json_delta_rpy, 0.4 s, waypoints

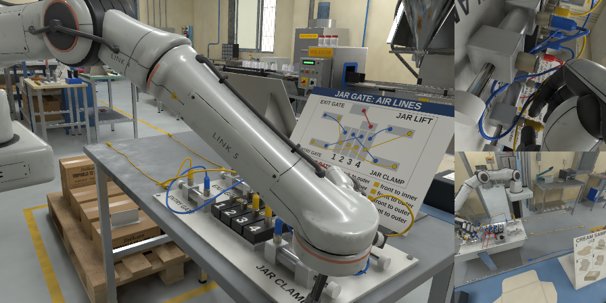R 579 -568 68, 88 -18 -43, 23 97 6, 6, tips 24 47 154, 25 86 156, 9 62 100, -14 59 87, -31 56 81. Base. Camera -1 -849 390, 63 72 -29, 76 -65 2

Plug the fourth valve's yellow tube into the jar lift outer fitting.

{"arm": {"position": {"x": -27.5, "y": 4.6, "z": 49.5}, "rotation": {"roll": 1.8, "pitch": -0.1, "yaw": -2.6}, "grip": 0.10, "thumb": {"thumb_x": -0.2, "thumb_y": -3.9, "thumb_z": 1.0}, "index": {"index_x": -0.9, "index_y": 6.6, "index_z": 0.9}, "middle": {"middle_x": 0.0, "middle_y": -0.3, "middle_z": 4.6}, "ring": {"ring_x": 0.0, "ring_y": -0.3, "ring_z": 4.0}, "little": {"little_x": 1.0, "little_y": -0.2, "little_z": 3.7}}, "base": {"forward": 0.0, "left": 0.1, "turn_left": 0.0}}
